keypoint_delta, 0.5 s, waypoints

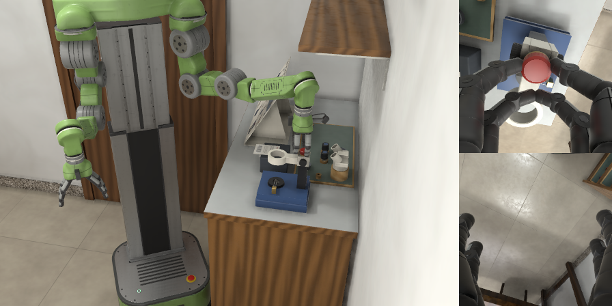R -514 1031 1336, 0 100 0, 95 0 30, 126, tips 18 -74 147, 18 74 147, -18 74 147, -18 -74 147. L 241 934 1465, 1 100 0, -2 0 -100, 24, tips 20 21 146, 18 -20 146, -18 -5 141, -18 5 141. Base. Camera 1155, -1 54 84, 100 1 0

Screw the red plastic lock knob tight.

R499500500500501500500500500i500500500m500500500 L496501500500500490501500509t500506500i500494501m500493501r500507501 B500500500
